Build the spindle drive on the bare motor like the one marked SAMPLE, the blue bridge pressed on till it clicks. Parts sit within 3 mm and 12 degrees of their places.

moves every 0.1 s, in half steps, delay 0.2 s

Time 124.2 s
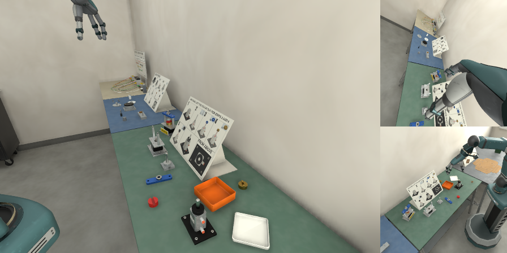C525 R413499443499600500519500598096t515488623i521606624m504606625e397474331

hold
R500500500
hold
hold
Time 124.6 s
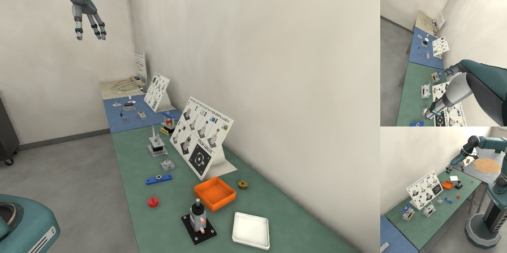C525 R412499443499600500518500598096t515488623i521606624m504606625e397474331

B500500500
Ri498500500m500487500
Ri496500500m500461491
Ri495500500m501443468
Rm502453453
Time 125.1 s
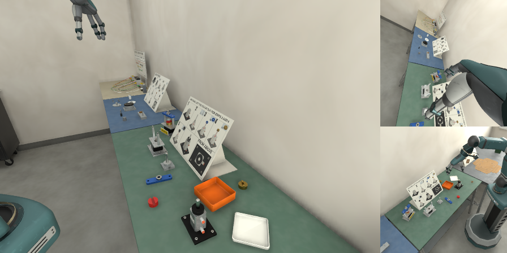C525 R412499443499600500518500598096t515488623i520606624m504599625e397474331

Ri498500500m502476459
hold
hold
hold
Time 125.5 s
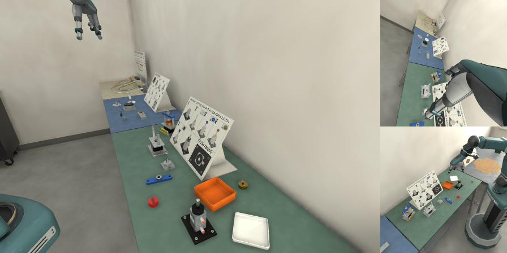C525 R412499443499600500518500598071t515488623i516604624m506544578e397474331

R516516497500504500500t500509501i499491501
R534534493500508500500t500511501i499489501
R557554489501514502500t500514501i500487501
R573568486501520502500t500512500i500487500
